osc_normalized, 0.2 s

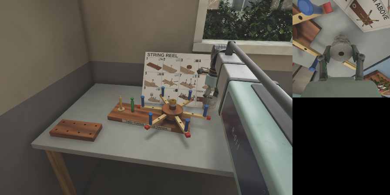R -20 -691 99, 0 0 -100, -77 -64 0, 57. Base. Camera 192 23 494, 13 -86 -49, -99 -15 0

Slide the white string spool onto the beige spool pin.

[0.085, 0.061, 0.280, 0.001, -0.002, -0.017, -0.08, 0.000, 0.000, 0.000]
